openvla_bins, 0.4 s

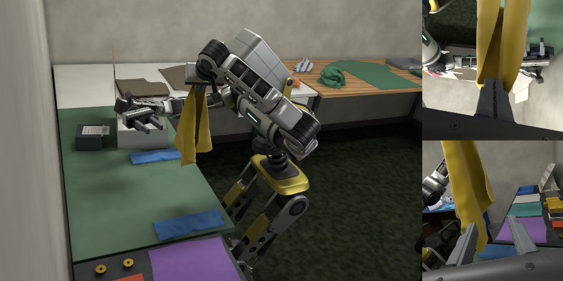R -205 -43 1260, 67 44 -60, -74 26 -62, 46. L -36 -159 1077, -21 25 95, -98 -1 -21, 2. Base. Camera 895, 11 -86 -50

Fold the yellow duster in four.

138 134 111 128 128 127 106 128 128 128 128 128 128 7 128 128 128
